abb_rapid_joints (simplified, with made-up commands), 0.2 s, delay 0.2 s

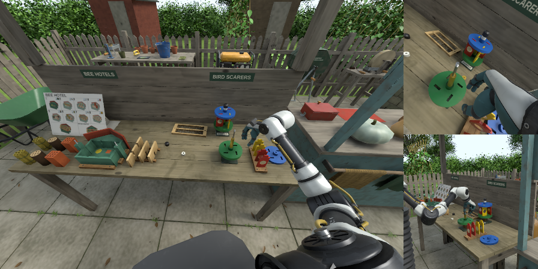R joints 15 48 105 50 -78 23, 492 -413 174, -3 21 -98, 99 -12 -6, 38, tips 15 19 124, 24 72 126, 6 73 125, -10 40 66, -22 39 60. Torso joints 381. Base. Camera 80 -31 689, 70 -22 -68, -30 -95 0
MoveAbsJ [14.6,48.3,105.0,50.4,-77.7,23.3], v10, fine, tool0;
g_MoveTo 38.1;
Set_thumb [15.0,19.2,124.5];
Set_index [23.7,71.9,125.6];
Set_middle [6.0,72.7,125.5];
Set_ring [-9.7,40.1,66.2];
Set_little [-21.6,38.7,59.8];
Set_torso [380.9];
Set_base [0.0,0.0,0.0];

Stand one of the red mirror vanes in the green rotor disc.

MoveAbsJ [5.4,50.7,113.8,31.9,-82.0,29.3], v400, fine, tool0;
g_MoveTo 29.1;
Set_thumb [15.0,26.4,124.0];
Set_index [23.7,67.3,125.1];
Set_middle [6.0,68.2,125.0];
Set_ring [-9.7,40.1,65.1];
Set_little [-21.4,39.2,59.3];
Set_base [0.0,-0.2,0.0];
